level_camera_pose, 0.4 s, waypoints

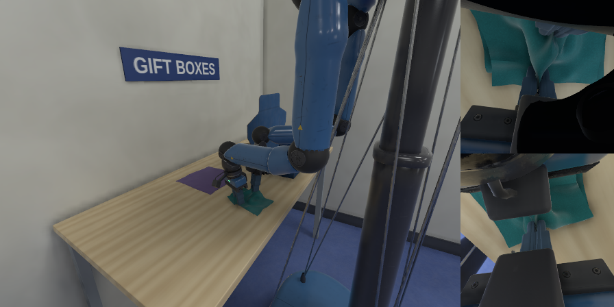R 87 419 809, -13 99 -8, -53 0 85, 2. L 21 454 772, 16 98 10, 51 1 -86, 7. Base. Camera 471, -1 31 95, 100 4 0
R522605452487599492447500585002 L505614443516598510551501414007 B500500500

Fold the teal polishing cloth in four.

R521601452487599492447500585000 L505609443516598510551500414007
